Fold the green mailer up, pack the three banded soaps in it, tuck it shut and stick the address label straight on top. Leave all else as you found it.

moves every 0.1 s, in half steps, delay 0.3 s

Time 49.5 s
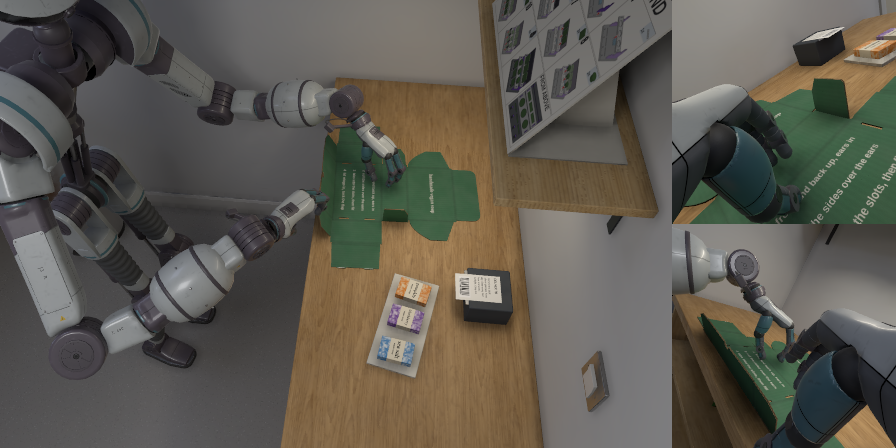C554 R483809483526588540568454558096t524495653i527626654m505598652e360800385 L536832534510594469418526551035t521469653i530414655m506413654e407819602

hold
R500504500504504502500t500507502i500498501m500496500
R492512498515512505500t500510502i500494501m500492500
R484518496526520508500t500513501i500491501m500489500
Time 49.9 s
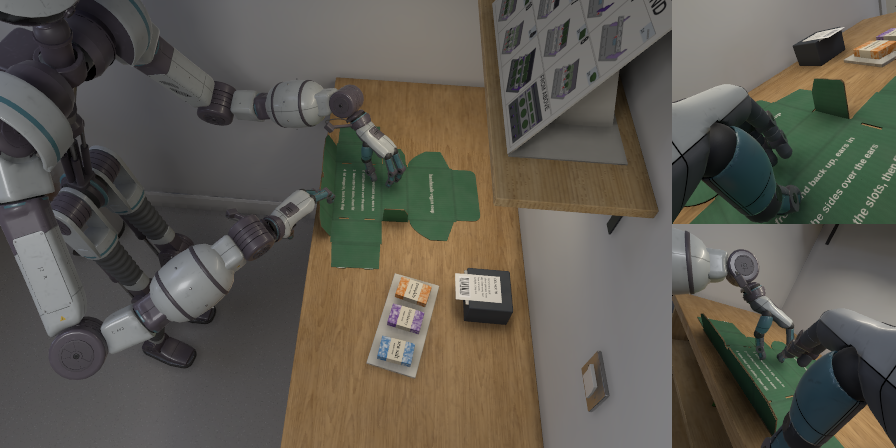C554 R483809483526588540568454558119t521487652i530629654m506629655e360800385 L535832534510594468418526551035t521469653i530414655m506413654e407819602

R479520496530524508500t500511500i500490500m500489500
R479520496530524508500t500509500i500490500m500489500 L495528499t499524501
R482522497531524510500t500509500i500490500m500489500
R482520497531524510500t500510500i500490500m500489500
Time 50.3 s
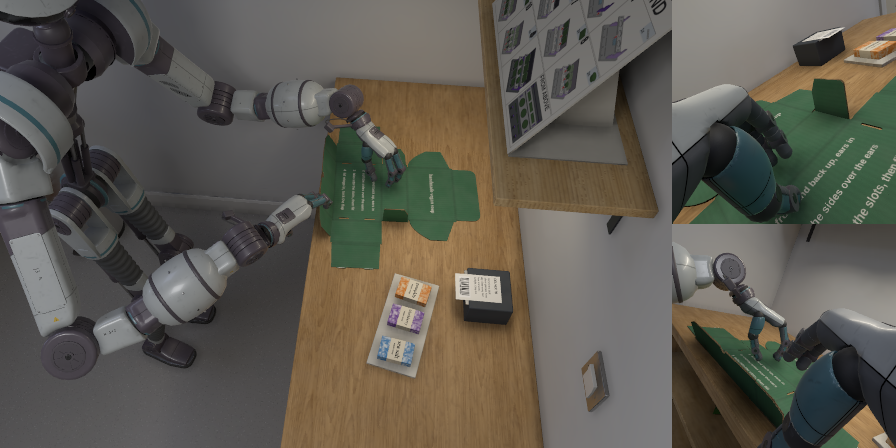C554 R480811483527584548575451545101t521499654i530621655m506620655e354803386 L535832534510594468418526551035t521469653i530414655m506413654e407819602

R480520498529524511500t500510500i500490500m500489500 L496528500
R480518498528524509500t500509500i500490500m500489500
R483518498528522509500t500508500i500489500m500495500
R487516501523520508500t500507500i500495500m500495500
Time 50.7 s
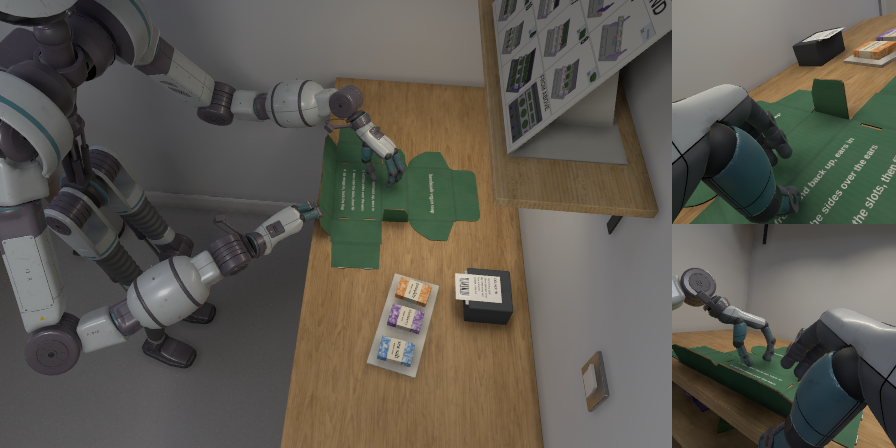C554 R476815482531573560584449519076t521510654i530608655m506606655e339811393 L535832534510594468418526551035t520470653i530414655m506413654e406819602

R491512501515512505500t500501500i500495500m499496500
R497506502506506503500t500502500 Lt500523501
Rt500503499i500495499m500498499
R504504502t500500499i500499500 L496530500t500522502
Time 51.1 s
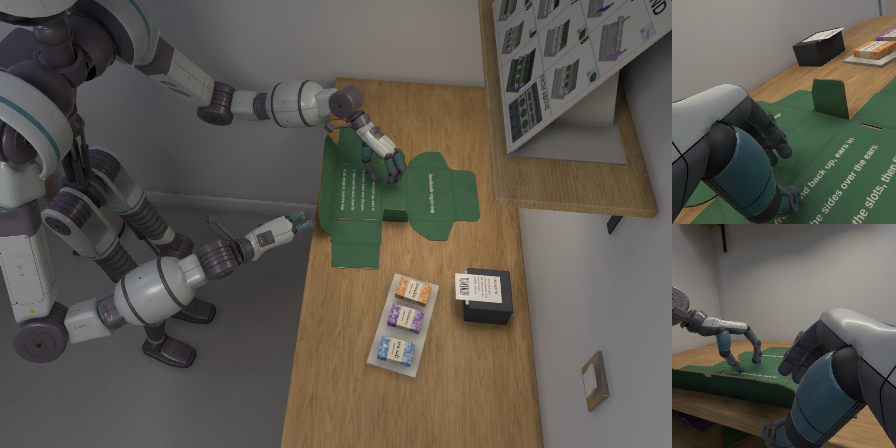C554 R472817482536564568588453497057t521520654i530597655m506597655e326819404 L535832534511594468418526551035t520470653i530414655m506413654e406819602

R504506502500500500500t500501500
R505512504
R510522510m500500501
R517532513
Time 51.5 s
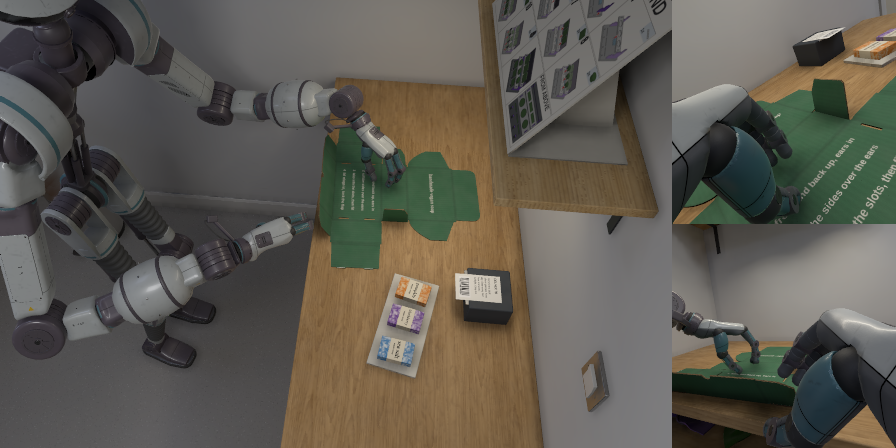C554 R472818482537563569588453495052t521521653i530594655m506594654e324820407 L535832534511594468418526550036t521470652i530414655m506413654e406819602

R519540517
R520544518 Lt500522502
R520544518
R520542518
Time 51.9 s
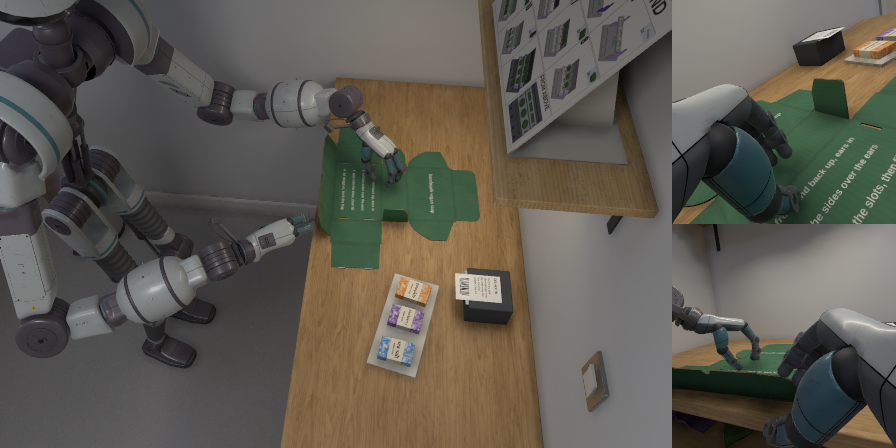C554 R474822484537562569588453495052t521522653i530595655m506594655e325821408 L535832534510594468418526550035t521469653i530414655m506413654e406819602

R520540518
R524534514
R536514509m500501500
R547496505
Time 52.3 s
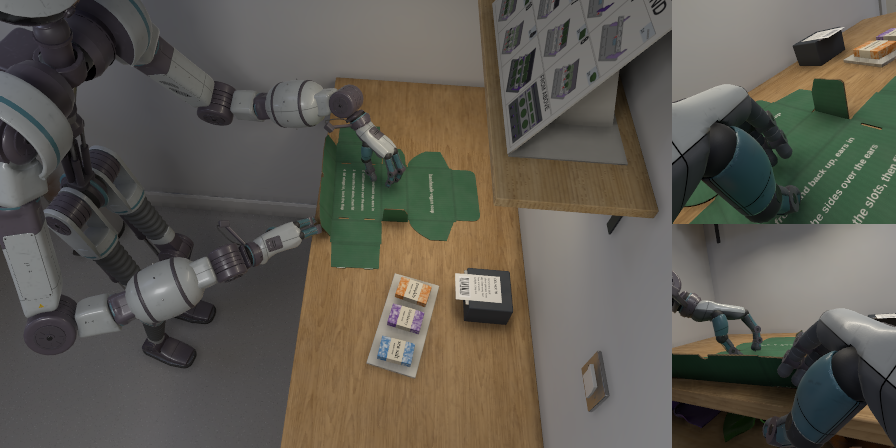C554 R477830488537562569588453495052t521522653i530595655m506594655e328822410 L535832534510594469418526550035t521469653i530414655m506413654e406819602

R554482506 L497530499
R554478513
R549478525
R543482538
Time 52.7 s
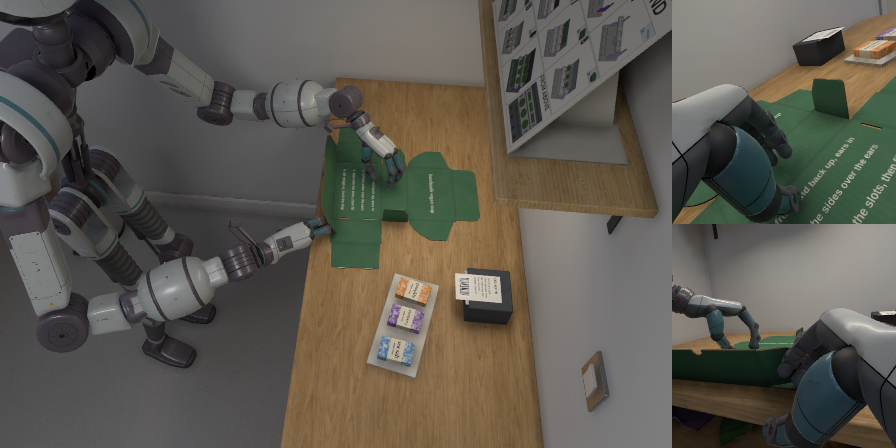C554 R485832490537562569588453495052t521522654i530595655m506594655e334823412 L535832534510594469418526551035t521469653i530414655m506413654e406819602

R534486547
R524492546i501503500
R514498531i501503500
R507500517
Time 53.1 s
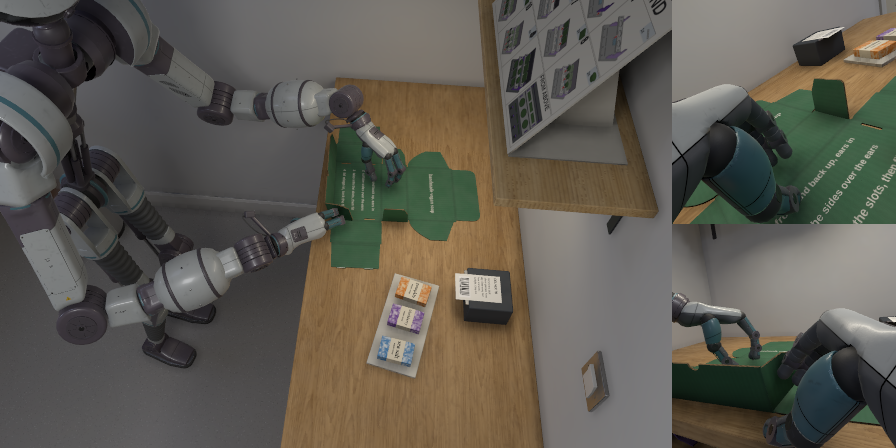C554 R494828495537562569588453495051t521522654i529592655m506595655e344825418 L535832534510594469418526551035t521469653i530414655m506413654e407819602

Lt500522501
hold
hold
hold
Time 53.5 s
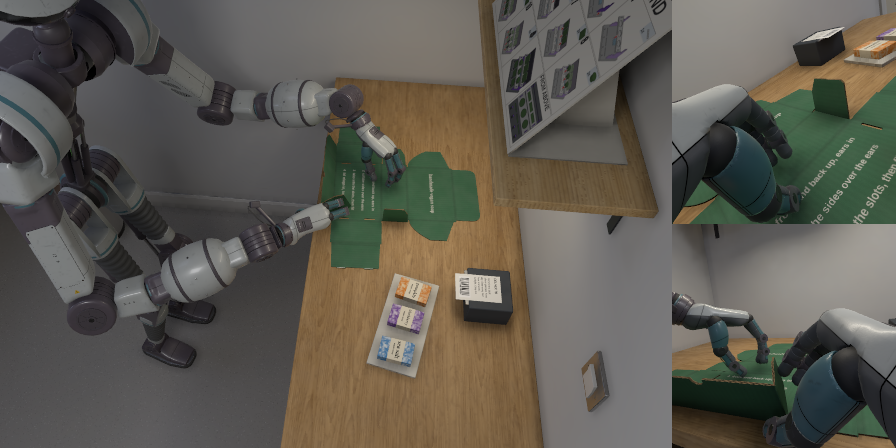C554 R496827501537562569588453495053t521522654i530595655m506595655e348827425 L535832534510594469418526550035t521469653i530414655m506413654e407819602

R504502511499500503500t500503500i500498500m500497500
R509502520499500505500t500507500i500494500m500494500 Lt499521502
R511500526501500509500t500510500i500491500m500491500
R511500523500500512500t500511500i499500500m500489500
R513498522500500521500t500511500i500503500m500489500
